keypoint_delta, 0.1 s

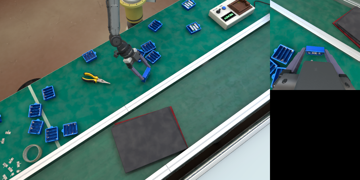R -26 981 587, 53 81 -27, -46 0 -89, 67. Camera 1786, -7 89 44, 100 8 0

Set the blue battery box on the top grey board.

R500493500498501496502501504
